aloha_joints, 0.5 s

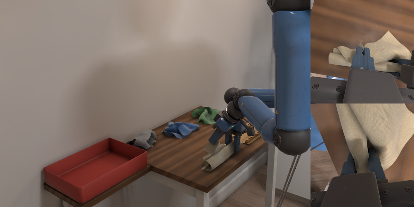R joints -26 2 87 0 -89 -68, 410 -51 17, 0 1 -100, 100 8 0, 26. L joints -36 -15 112 -23 -72 44, 416 74 99, 55 6 -83, 10 -99 0, 2. Torso joints 738. Base. Camera -336 1121 702, 67 -66 -33, -71 -70 -5
[-0.626, -0.260, 1.955, -0.397, -1.257, 0.767, 0.02, -0.461, 0.039, 1.521, 0.005, -1.558, -1.194, 0.28, 0.738, 0.000, 0.000, 0.000]

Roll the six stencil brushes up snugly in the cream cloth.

[-0.785, -0.377, 1.940, -0.602, -1.120, 1.014, 0.03, -0.461, 0.040, 1.517, 0.005, -1.556, -1.194, 0.25, 0.738, 0.000, 0.000, 0.000]
